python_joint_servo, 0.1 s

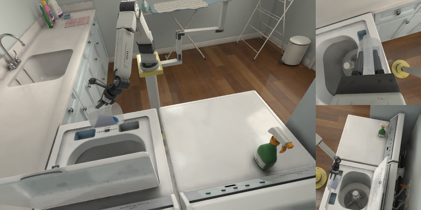R joints 20 27 106 -64 57 -58, 498 -294 176, -13 -75 -64, -98 17 0, 22. Camera 1185 -43 773, -71 4 -70, 15 98 -10
arm.servo_j([0.353, 0.477, 1.851, -1.110, 0.999, -1.016])
arm.gripper.move(0.022)

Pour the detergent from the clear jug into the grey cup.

arm.servo_j([0.319, 0.495, 1.863, -1.167, 1.041, -0.940])
arm.gripper.move(0.000)
